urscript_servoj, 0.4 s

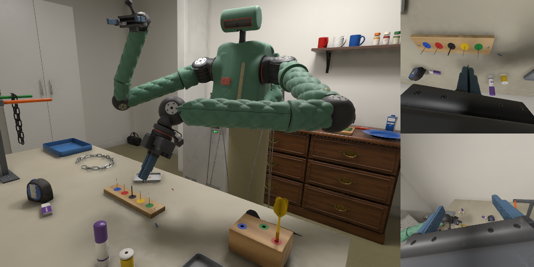R joints 55 45 -11 134 -126 79 34, 676 -254 1421, 89 43 -17, 42 -91 -7, 110. L joints 72 35 -78 94 -125 69 -137, 921 92 925, 48 -15 -87, 31 95 0, 2. Torso joints 693. Camera 1361 573 1210, -81 -53 -24, -55 84 2
servoj([0.9602, 0.7892, -0.1897, 2.3474, -2.1987, 1.3775, 0.5986]) # right
rq_move(0) # right
servoj([1.2500, 0.6159, -1.3637, 1.6474, -2.1844, 1.2033, -2.3975]) # left
rq_move(250) # left
set_torso([0.693])

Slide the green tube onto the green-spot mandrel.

servoj([0.9601, 0.7899, -0.1887, 2.3477, -2.1971, 1.3779, 0.5988]) # right
servoj([1.2270, 0.6431, -1.3710, 1.6389, -2.1906, 1.1656, -2.4186]) # left
rq_move(255) # left
